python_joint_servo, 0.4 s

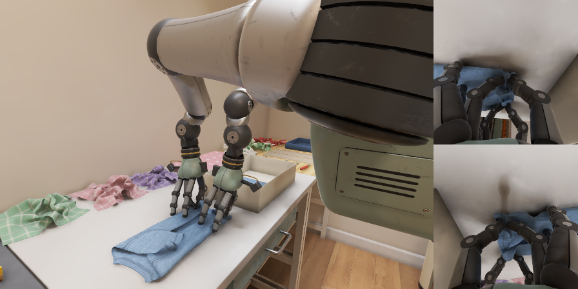R joints 103 28 -116 129 -67 -10 98, 396 -107 19, 11 2 -99, -1 100 2, 0, tips 0 -10 143, 23 78 145, 0 7 143, -23 77 145. L joints 102 -17 -125 64 -62 38 -96, 496 -103 20, -21 4 -98, 1 -100 -4, 1, tips 0 12 145, 23 -80 144, 0 -7 146, -23 -80 144. Torso joints 648. Base. Camera 66 456 352, 54 -82 -19, -83 -55 5
right.servo_j([1.789, 0.480, -2.025, 2.253, -1.169, -0.177, 1.703])
right.gripper.move(0.000)
right.move_thumb(0.000, -0.010, 0.143)
right.move_index(0.023, 0.078, 0.145)
right.move_middle(0.000, 0.007, 0.143)
right.move_ring(-0.023, 0.077, 0.145)
left.servo_j([1.788, -0.292, -2.188, 1.125, -1.088, 0.669, -1.682])
left.gripper.move(0.001)
left.move_thumb(0.000, 0.012, 0.145)
left.move_index(0.023, -0.080, 0.144)
left.move_middle(0.000, -0.007, 0.146)
left.move_ring(-0.023, -0.080, 0.144)
torso.move(0.648)
base.move(0.000, 0.000, 0.000)

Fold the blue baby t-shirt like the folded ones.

right.servo_j([1.795, 0.484, -2.018, 2.259, -1.171, -0.169, 1.707])
right.move_thumb(0.000, 0.001, 0.139)
right.move_index(0.023, 0.077, 0.145)
right.move_middle(0.000, -0.008, 0.136)
left.servo_j([1.795, -0.290, -2.187, 1.129, -1.093, 0.673, -1.682])
left.gripper.move(0.000)
left.move_thumb(0.000, -0.004, 0.138)
left.move_index(0.023, -0.078, 0.145)
left.move_middle(0.000, 0.015, 0.135)
left.move_ring(-0.023, -0.078, 0.145)
